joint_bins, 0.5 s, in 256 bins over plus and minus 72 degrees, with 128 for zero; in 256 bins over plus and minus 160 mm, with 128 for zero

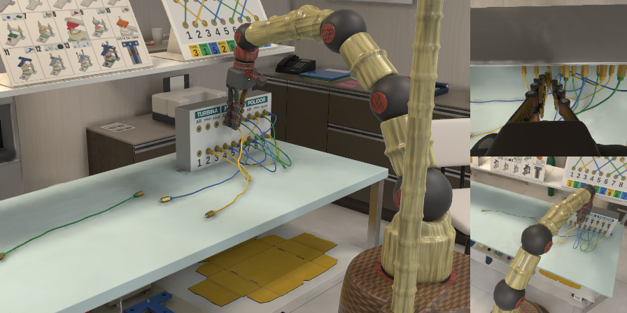R joints 16 27 15 61 3 66 -15, 756 -192 966, 19 0 -98, -3 -100 -1, 13. Torso joints 26. Base. Camera -499 1280 1467, 62 -73 -30, -76 -65 0

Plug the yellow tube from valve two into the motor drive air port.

128 130 127 126 128 129 128 1 128 128 128 128
